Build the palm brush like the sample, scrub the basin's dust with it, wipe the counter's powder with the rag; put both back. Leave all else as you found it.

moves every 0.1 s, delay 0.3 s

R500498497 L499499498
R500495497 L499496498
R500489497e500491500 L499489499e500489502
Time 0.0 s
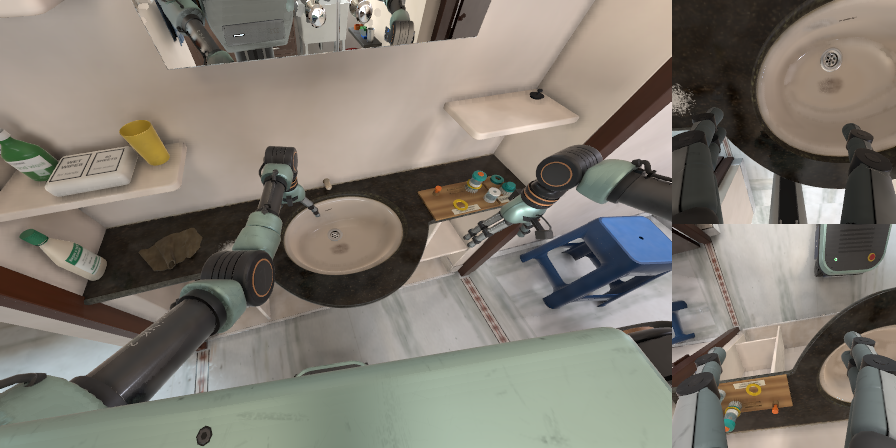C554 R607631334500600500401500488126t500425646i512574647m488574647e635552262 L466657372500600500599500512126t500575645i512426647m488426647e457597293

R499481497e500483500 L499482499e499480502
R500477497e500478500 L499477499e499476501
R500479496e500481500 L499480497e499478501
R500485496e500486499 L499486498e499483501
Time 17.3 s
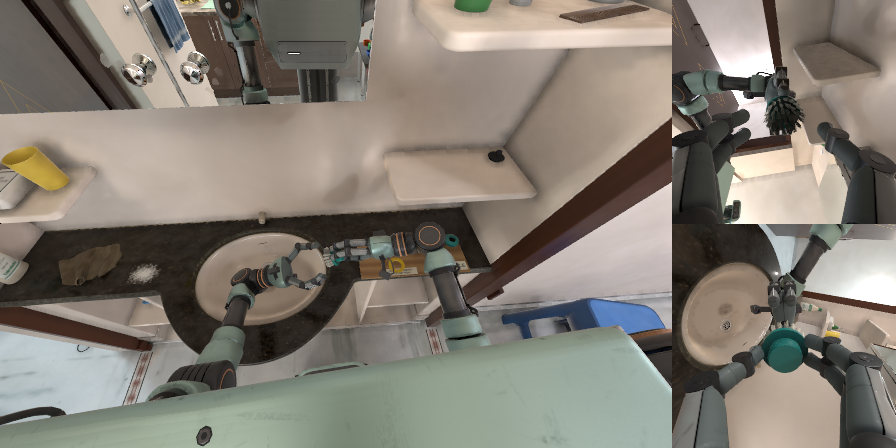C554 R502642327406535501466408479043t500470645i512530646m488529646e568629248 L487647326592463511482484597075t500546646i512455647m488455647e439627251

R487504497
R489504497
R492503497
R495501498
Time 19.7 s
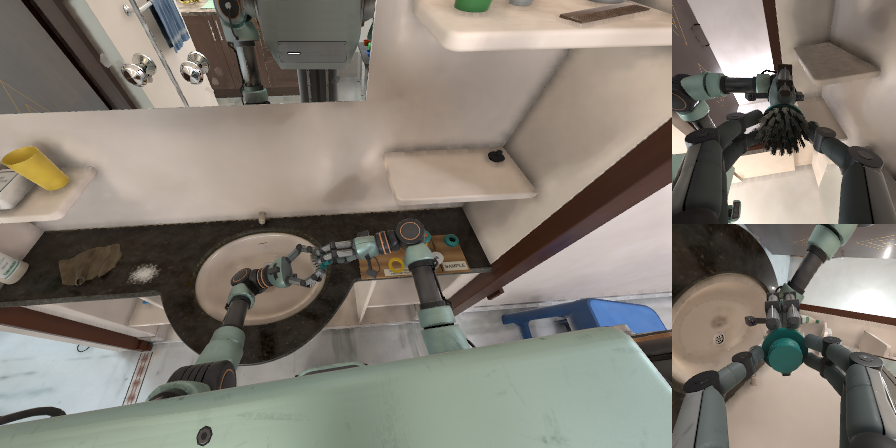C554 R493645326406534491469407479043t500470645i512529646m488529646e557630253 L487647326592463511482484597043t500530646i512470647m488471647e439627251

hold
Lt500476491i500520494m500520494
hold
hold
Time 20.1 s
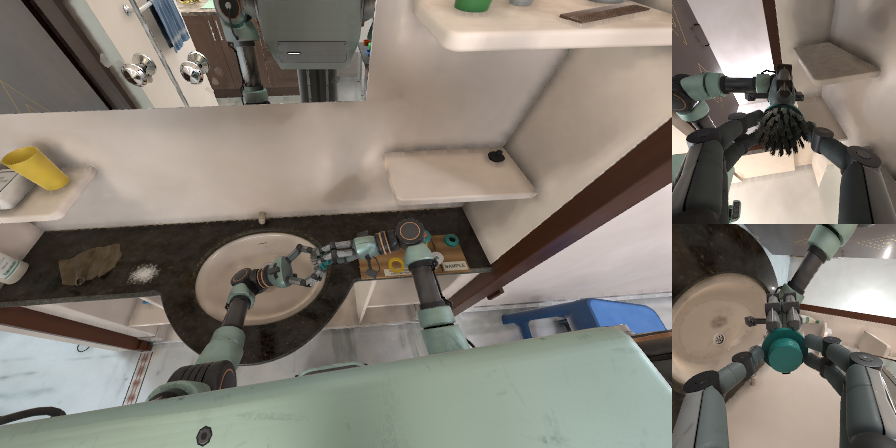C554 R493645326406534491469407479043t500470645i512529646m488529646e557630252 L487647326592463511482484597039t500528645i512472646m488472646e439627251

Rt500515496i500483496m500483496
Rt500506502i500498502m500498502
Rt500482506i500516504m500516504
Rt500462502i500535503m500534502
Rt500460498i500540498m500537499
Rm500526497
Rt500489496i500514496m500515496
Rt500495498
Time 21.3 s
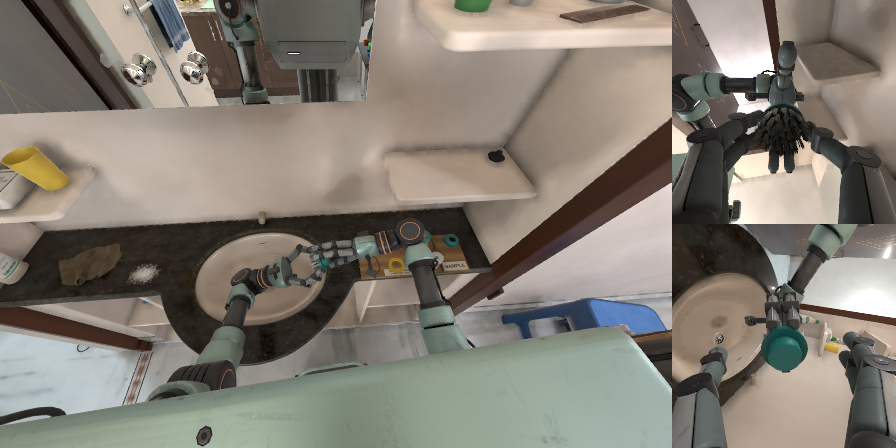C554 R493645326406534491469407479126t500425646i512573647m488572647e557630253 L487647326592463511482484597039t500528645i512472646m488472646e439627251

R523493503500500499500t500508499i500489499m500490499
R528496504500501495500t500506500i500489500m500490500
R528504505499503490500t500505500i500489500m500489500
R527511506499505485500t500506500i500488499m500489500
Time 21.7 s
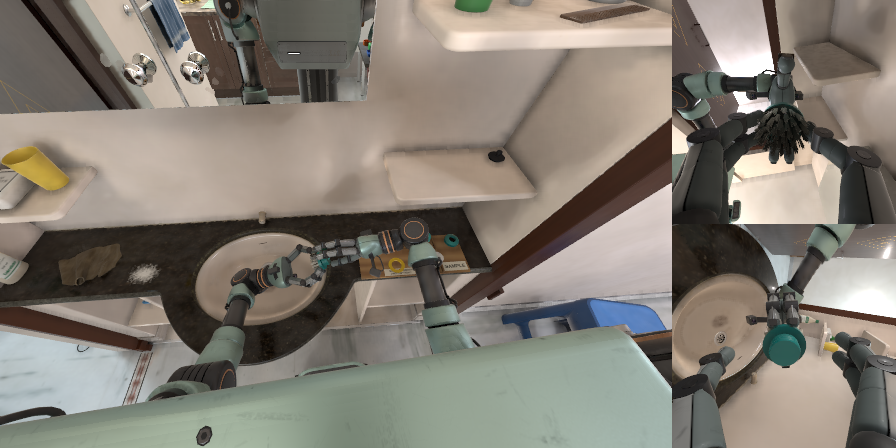C554 R498644327406534491468407479106t500438646i512561647m488561647e564629254 L487647326592463511482484597039t500528645i512472646m488472646e439627251

R526515507499505483500t500507499i500488495m500489496
R526516507499506483500t500508500i500491495m500489493
R526517507499506482500t500508500i500495494m500494494
R526518507499506482500t500509496m500497496
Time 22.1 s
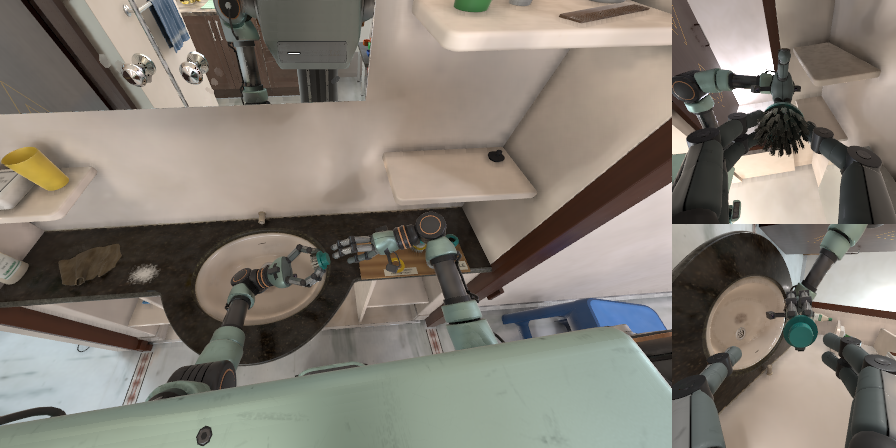C554 R508646329411546494456412482087t500444646i512549647m488549647e571628254 L487647326592463511482484597039t500528645i512472646m488472646e439627251

R526517508499507482500t500509492i500499498m500500498
R525517508500507482500t500504501i500496499m500496499
R525517507500507482500t500499500i500500499m500501500
R525518507500507482500t500502500i500499500m500499500
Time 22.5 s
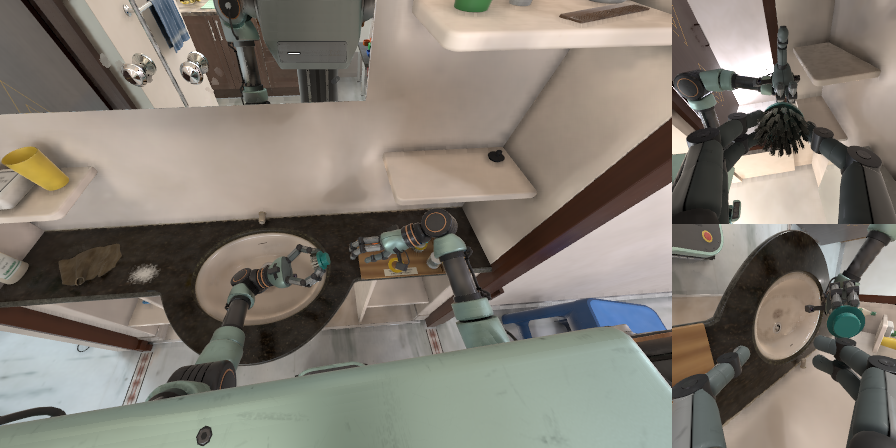C554 R519654332426567500433426489067t500455645i512539640m488538640e576627255 L487647326592463511482484597039t500528645i512472646m488472646e439627251

R525518507501508482500t500509497i500496500m500496499
R525518507501508482500t500501497i500501501m500501500
R525518507501508482500t500499497i500502500
R525517507501508483500i500503500
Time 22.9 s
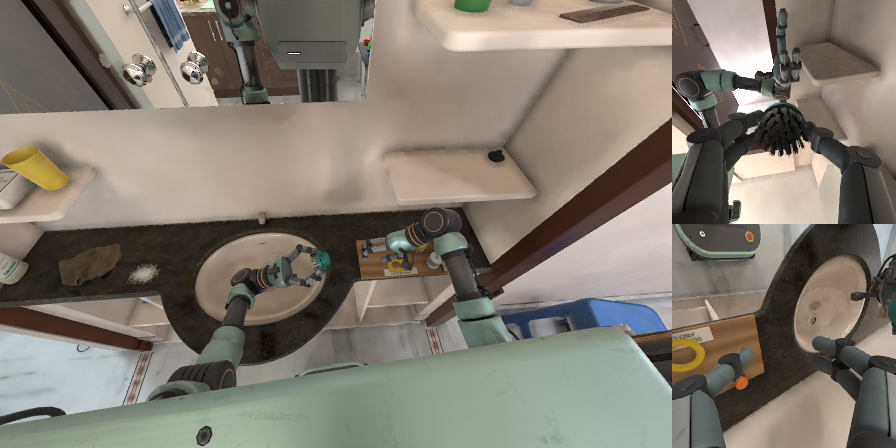C554 R531662336446584506416446497061t500459642i512537639m488537639e576627255 L487647326592463511482484597039t500528645i512472646m488472646e439627251

R525518507502508483500
R525518507503508482500
R525519507503508482500
R521516506502507485500
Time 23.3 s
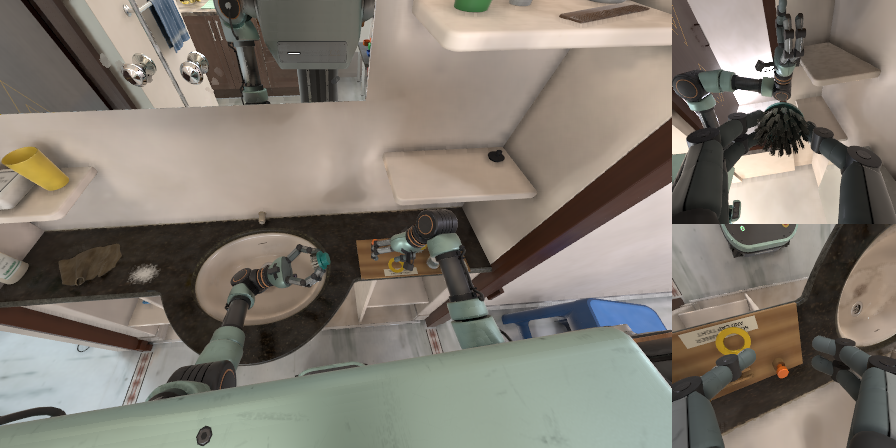C554 R544671340472595512405471509060t500461638i512538639m488538639e571628255 L487647326592463511482484597039t500528645i512472646m488472646e439627251

R516511505502506489500
R510506503502504493500
hold
hold
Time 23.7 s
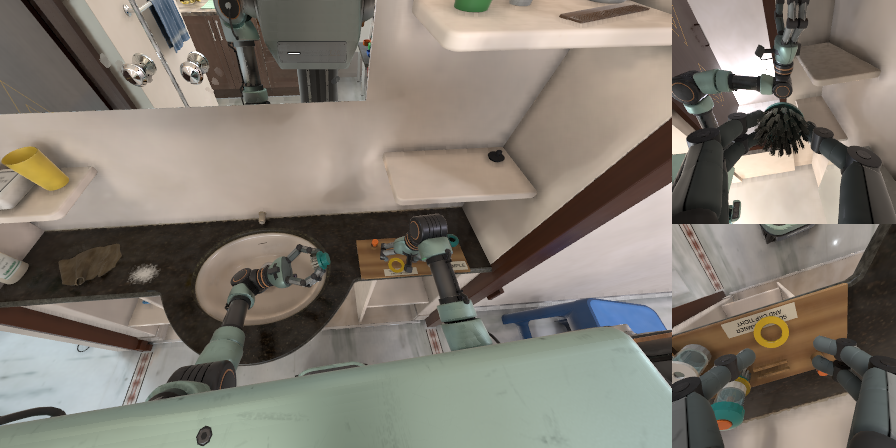C554 R553679343494599516402491517060t500461638i512538639m488538639e567629255 L487647326592463511482484597039t500528645i512472646m488472646e439627251

hold
hold
hold
hold
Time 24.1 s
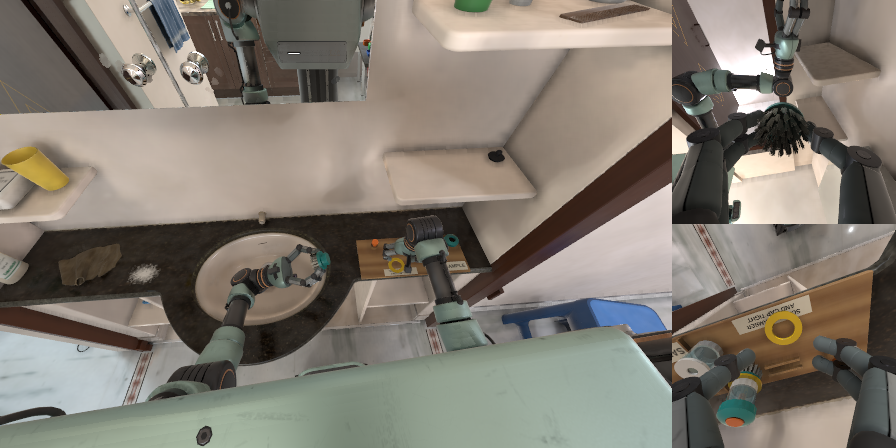C554 R556680344501598517402497521060t500461638i512538639m488538639e566629255 L487647326592463511482484597039t500528645i512472646m488472646e439627251

hold
R500505500
R500512501
R500519503
R500524504
R500523504
R500520503
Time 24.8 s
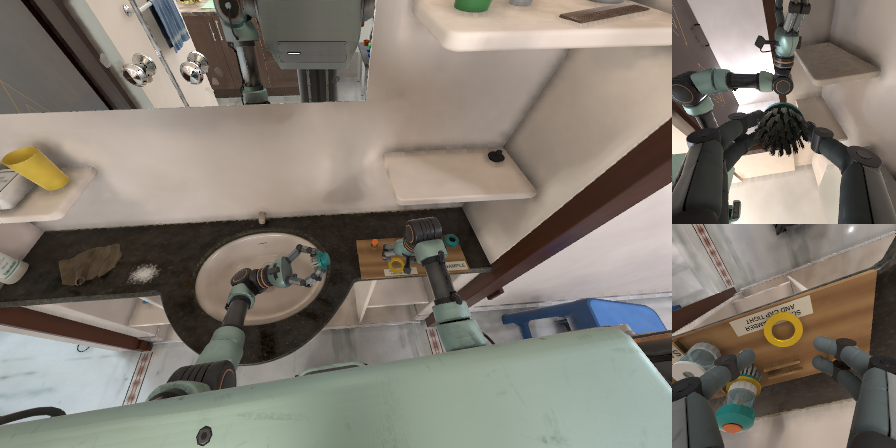C554 R556683344501598517402497521060t500461638i512538639m488538639e565629255 L487647326592463511482484597039t500528645i512472646m488472646e439627251

R501515502
R501509500
R500504499
hold
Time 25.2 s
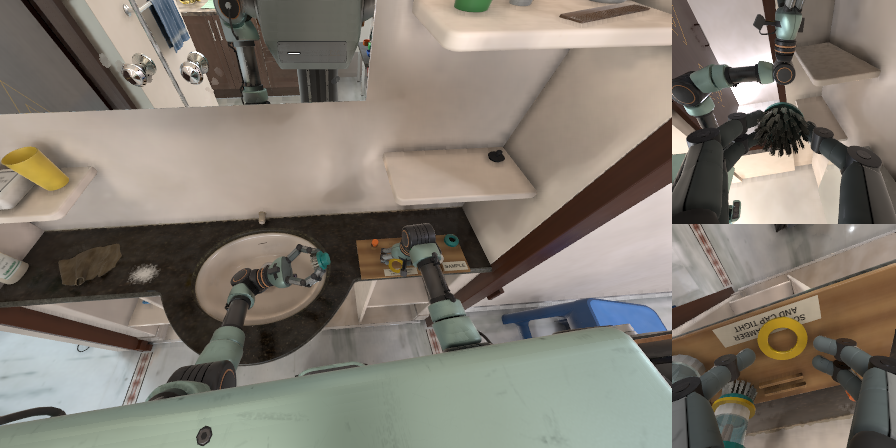C554 R556694346501599517402497521060t500461638i512538639m488538639e564629257 L487647326592463511482484597039t500528645i512472646m488472646e439627251

hold
hold
R500504500t500504495i500495493m500495493
R500506500t500505493
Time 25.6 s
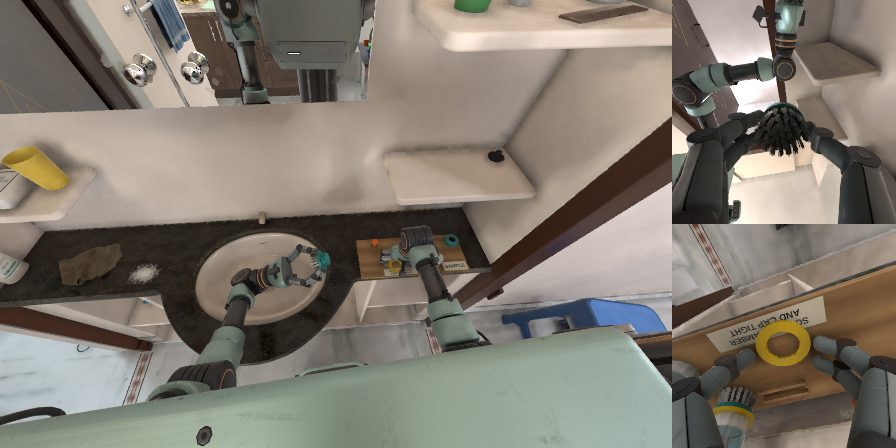C554 R556695347501598518402498521060t500461638i512538639m488538639e564629258 L487647326592463511482484597039t500528645i512472646m488472646e439628252

R500506500i500495493m500496493
Ri500496497m500496497
Rt500503499i500501501m500496498
Rt500503499
R499499499t500502503i500499499m500501500
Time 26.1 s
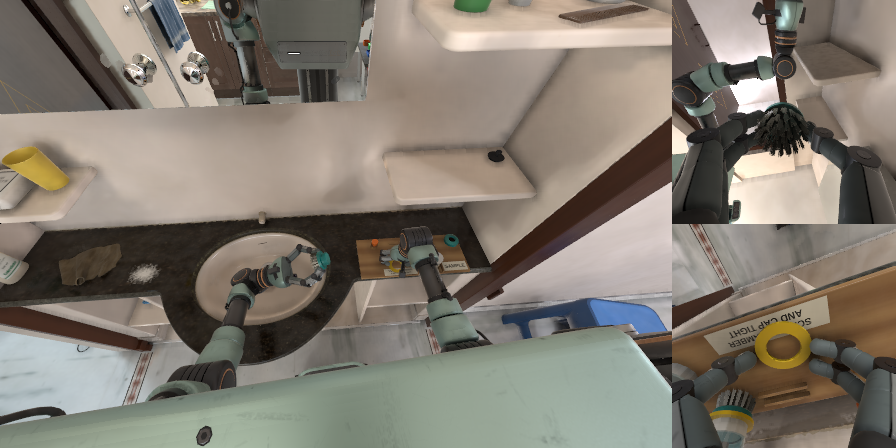C554 R556697347501598517402498521051t500464631i512532631m488532632e564629258 L487647326592463511482484597039t500528645i512472646m488472646e439627252

Rt500502504i500496498m500500499
R500498499t500502503i500494498m500498499
Rt500504498
R500499499
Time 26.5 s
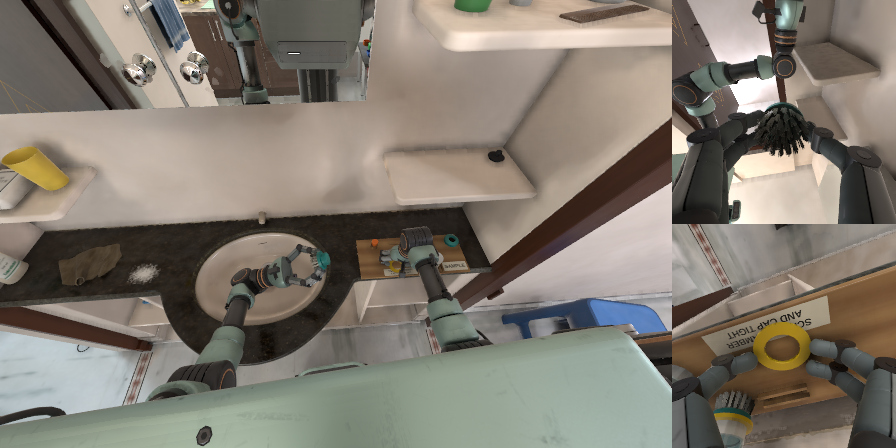C554 R556697347501598517402497521049t500465631i512533632m488529631e564629258 L487647326592463511482484597039t500528645i512472646m488472646e439627251

hold
R500497499t500505498i500494498m500499500
hold
R500497499t500506498i500492498m500498500
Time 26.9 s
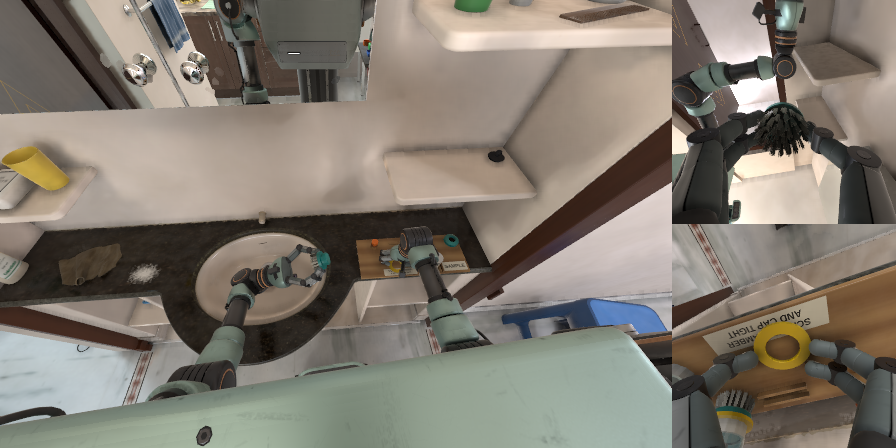C554 R556696347501598517402497521048t500465632i512532631m488528630e564629258 L487647326592463511482484597039t500528645i512472646m488472646e439627251

R500497499
R500492498t500508497m500497499
R500486496i500490497
R500477495
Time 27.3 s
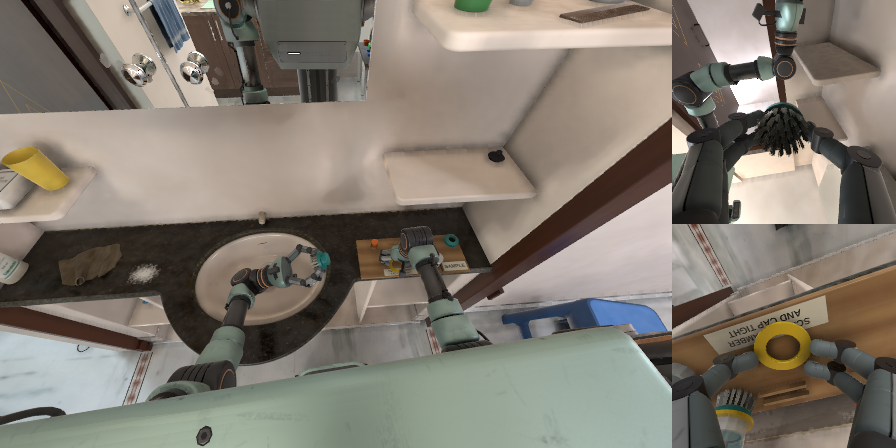C554 R556696347501598517402497521047t500465632i512532631m488527630e564629258 L487647326592463511482484597039t500528645i512472646m488472646e439628251

R499471493t500509497i500489497m500498500
R495469493500499503500
R491470493500498506500t500510496i500488496m500498499
R486473493499497510500
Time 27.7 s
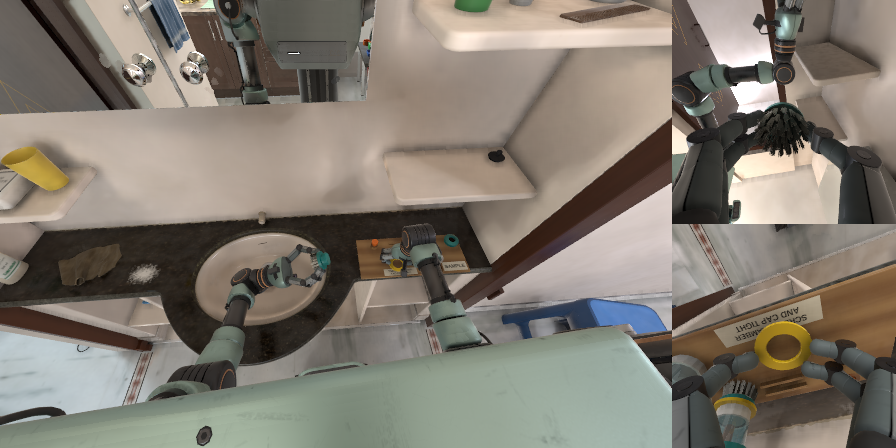C554 R556690345501598518402497521046t500466631i512533632m488524629e565629256 L487647325592463511482484597039t500528645i512472646m488472646e439627251

R480475492499496514500
R476476492500496518500
R474477492500496519500
R474478493500495519500
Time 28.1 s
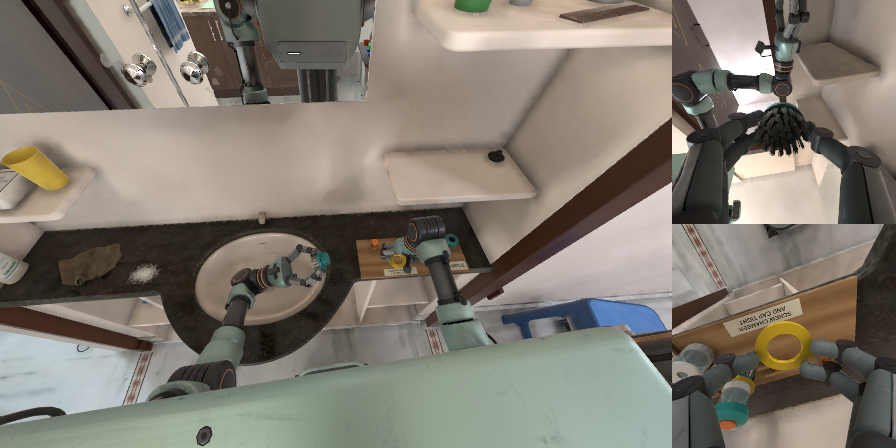C554 R552678343492598517402489518044t500467631i512534632m488522628e568629254 L487647326592463511482484597039t500528645i512472646m488472646e439627251

R474478493500495519500
R474478493500495519500
R473478493500495519500
R474478493501495519500
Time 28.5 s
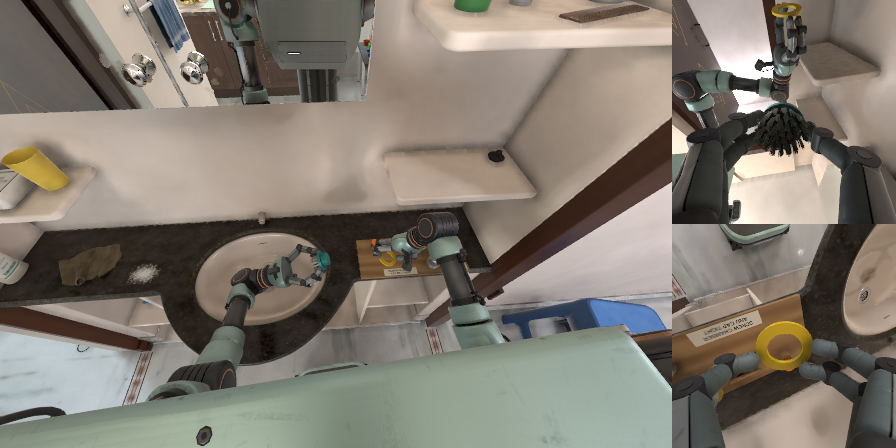C554 R541668340466593516407464512044t500467631i512534632m488522628e574628253 L487647326592463511482484597039t500528645i512472646m488472646e439627251

R473478492501495520500
R473478492501496519500
R473478493501496519500
R473478493501495519500
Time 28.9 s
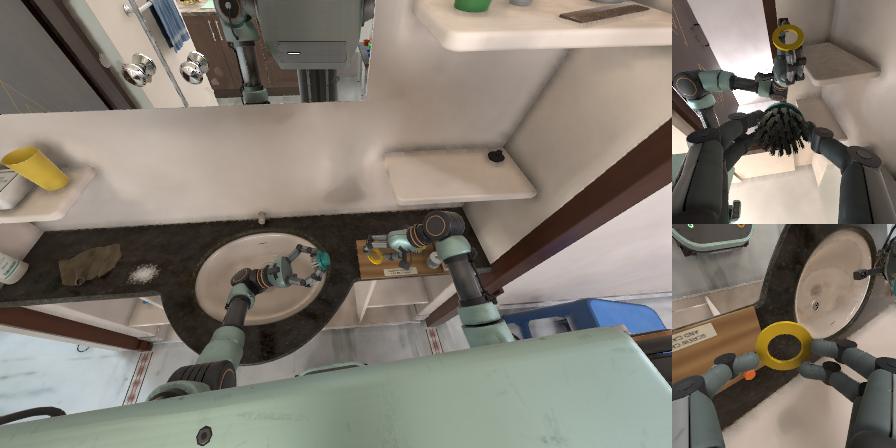C554 R529659338441580514420440505044t500467631i512534632m488522628e578627252 L487647326592463511482484597039t500528645i512472646m488472646e439627251

R473479493501495519500i500486496m500500501
R473479492501496519500 Lt500477492
R475480493501496518500t500508497
R479484494501497515500
